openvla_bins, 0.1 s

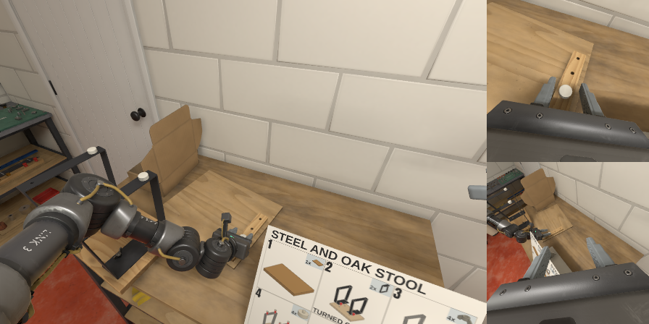R 391 32 376, -47 5 88, 82 -35 45, 70. L -4 241 788, 35 0 94, 91 25 -34, 46. Base. Camera 724, 0 -80 -60

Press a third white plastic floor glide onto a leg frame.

128 128 128 128 128 128 162 128 131 130 128 128 128 108 128 128 128
